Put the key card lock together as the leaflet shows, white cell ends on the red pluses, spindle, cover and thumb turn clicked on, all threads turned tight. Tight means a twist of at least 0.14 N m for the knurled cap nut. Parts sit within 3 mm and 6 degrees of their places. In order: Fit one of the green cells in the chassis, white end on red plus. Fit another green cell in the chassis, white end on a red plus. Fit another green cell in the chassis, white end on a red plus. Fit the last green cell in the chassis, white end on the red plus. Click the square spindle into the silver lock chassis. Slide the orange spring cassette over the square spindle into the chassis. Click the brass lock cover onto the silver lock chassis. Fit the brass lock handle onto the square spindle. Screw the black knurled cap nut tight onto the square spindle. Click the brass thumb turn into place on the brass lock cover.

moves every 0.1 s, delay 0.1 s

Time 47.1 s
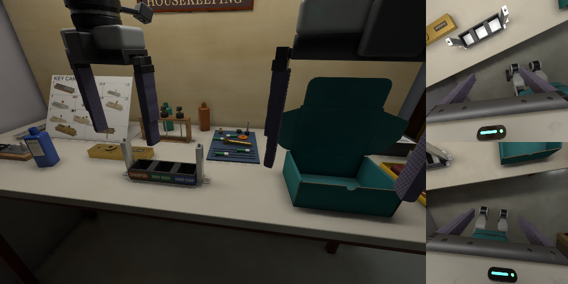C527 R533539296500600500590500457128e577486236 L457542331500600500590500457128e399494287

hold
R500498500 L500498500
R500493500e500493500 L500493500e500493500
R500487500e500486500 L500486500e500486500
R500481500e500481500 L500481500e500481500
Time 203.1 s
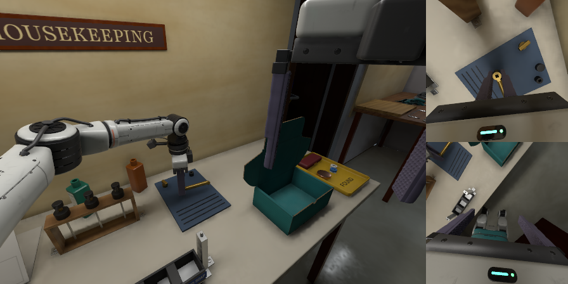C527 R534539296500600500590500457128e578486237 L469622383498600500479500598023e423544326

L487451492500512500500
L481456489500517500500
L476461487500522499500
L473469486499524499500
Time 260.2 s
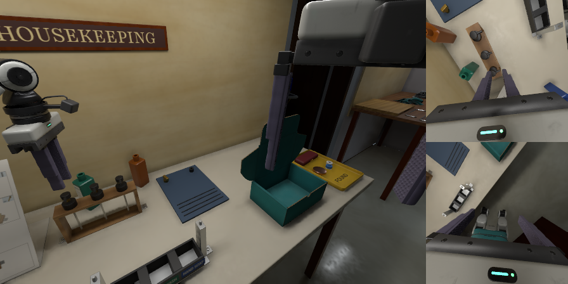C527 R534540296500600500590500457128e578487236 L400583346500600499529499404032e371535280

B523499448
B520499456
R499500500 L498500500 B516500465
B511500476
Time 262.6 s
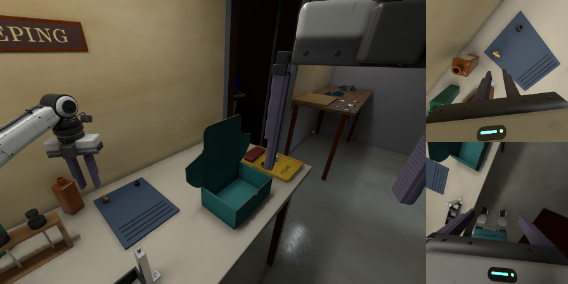C527 R534540296500600500590500457128e578487237 L398606370500600499597500525032e382560299

L499529522500458501500e518514515
L500530521500462501500e518513513
L500527514501475500500
L499521506501488500500
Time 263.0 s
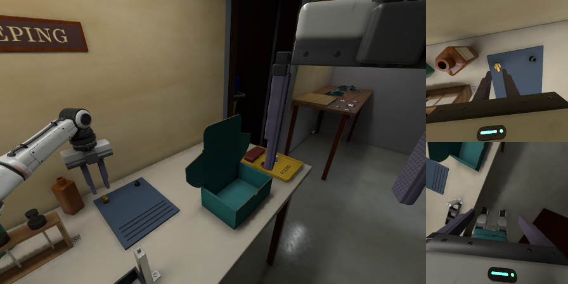C527 R534540296500600500590500457128e578487237 L398619379500600499567501574032e391566306

L499511502501495501500
hold
hold
hold
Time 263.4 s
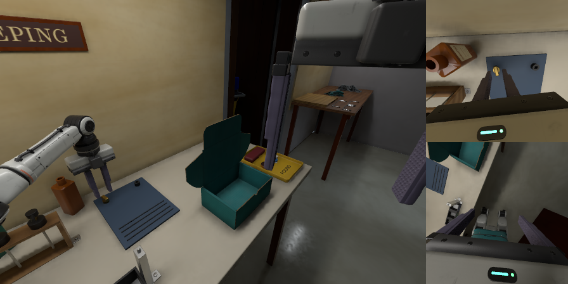C527 R534540296500600500590500457128e578487237 L398623380500600500561500579032e392569306

hold
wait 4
L499500499
hold
hold
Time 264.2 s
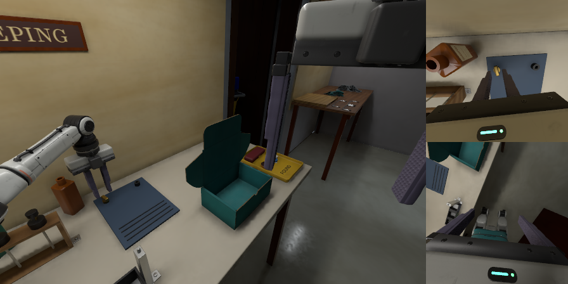C527 R534540296500600500590500457128e578487237 L398623380499600500561500579032e392569306

hold
L499501500500496499500
L499504500500492499500
L499510500500493500500
L499515500500496500500
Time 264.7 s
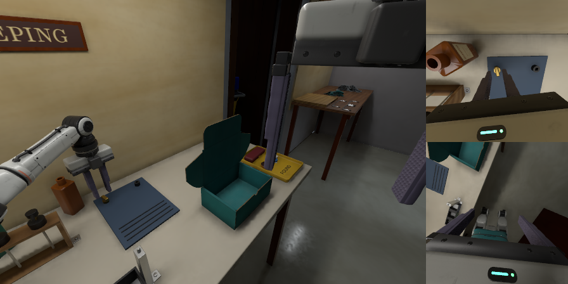C527 R534540296500600500590500457128e578487237 L397624380500600500557500582032e391569306

L499515500500498500500
L500512500
L500508500
hold
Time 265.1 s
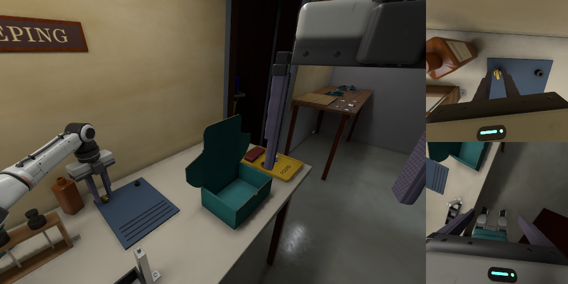C527 R534540296500600500590500457128e578487237 L397629380500600500553500585032e392571305

hold
L500499500500500500468
hold
hold
hold
